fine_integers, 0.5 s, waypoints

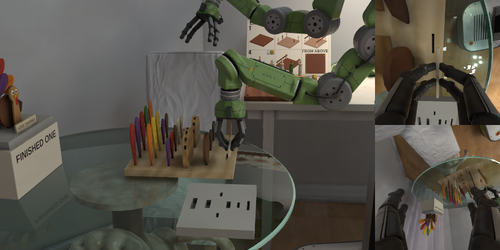R 540 -440 330, 40 39 -83, -69 72 0, 126, tips 18 -74 147, 18 74 147, -18 74 147, -18 -74 147. L 491 100 88, 1 -1 -100, -98 21 -1, 0, tips 18 8 146, 18 -8 147, -18 -8 146, -18 9 146. Base. Camera 687 1545 651, -4 -95 -32, -100 6 -3
54003,-43952,33034,-9600,23858,2998,12610,1842,-7385,14667,1842,7367,14672,-1842,7369,14672,-1842,-7368,14672,49117,10012,8774,-19712,24439,-239,36,1844,811,14640,1842,-825,14654,-1842,-764,14610,-1842,890,14603,0,0,0

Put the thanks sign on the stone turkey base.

53989,-43948,33043,-9600,23858,2987,12610,1842,-7381,14668,1842,7362,14675,-1842,7362,14674,-1842,-7362,14674,48487,28931,9700,-19662,24370,-282,0,1842,-594,13958,1842,1114,13594,-1842,1142,13650,-1842,-945,13664,-2,-4,-2
